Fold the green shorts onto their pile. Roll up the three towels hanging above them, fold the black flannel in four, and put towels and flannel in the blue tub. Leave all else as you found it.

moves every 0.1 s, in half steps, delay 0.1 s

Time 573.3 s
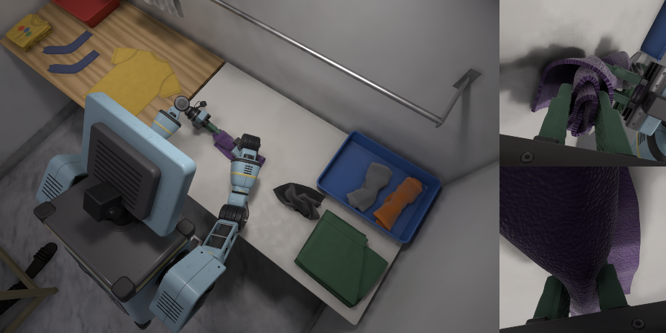C570 R470817380467590528437501423023e471776290 L448806396573551455549415482023e363785358

L475484516
R500502500498502501497 L475486516
L476486515
R500502500500500500497 L478486514
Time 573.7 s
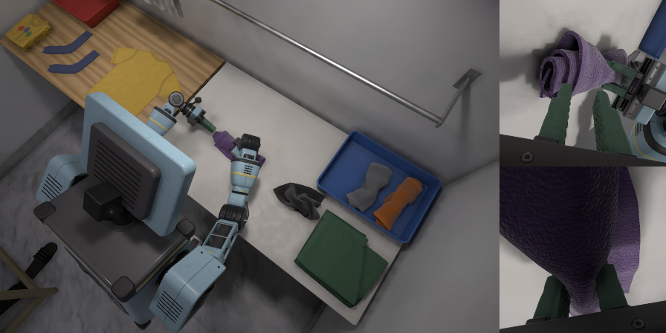C570 R470817380467590527436500423023e471776290 L442803399573551455549415482023e360784360

L484490509
R500504500500500500497
hold
hold
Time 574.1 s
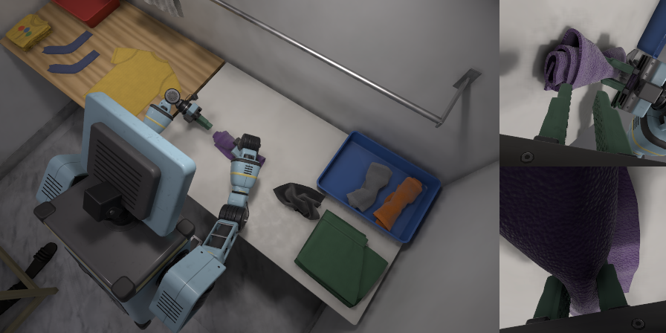C570 R470817380467590527436500423023e471776290 L439801401573551455549414482023e358783361

R501488502 L500496503494494505503
R504472502 L496488505487490510504
R505464504500500500497 L493482508487488512500
R502462503500500500497 L492482506487488512500
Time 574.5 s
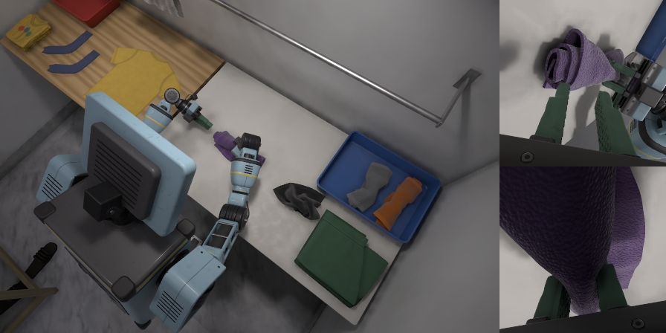C570 R471814380467590527436500423022e471775290 L439800402573551455552416488027e358783362

R502462503500500500497 L492482506486488511500
R502462503500500500497 L494482505484488512503
R504464502497500500497 L495482506484490512500
R507462502497502500500 L495484506486488511500
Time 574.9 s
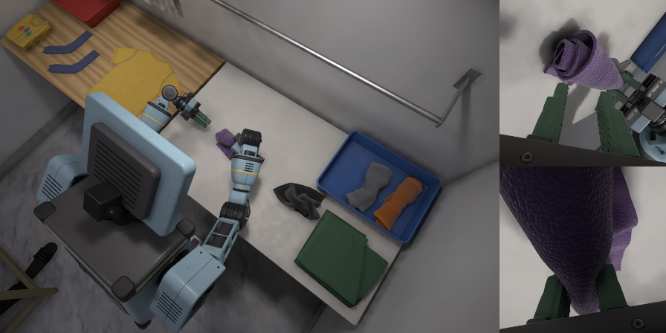C570 R471806380467590527436500423022e473773292 L437796403572553456560420502030e357782363

R516462501500508500497e517490502 L500486507485484514500
R526462498500512500500 L508488507485480516500
R532462496500514500497 L512488506485480516500
R533460498500516500500 L512490506486480518503
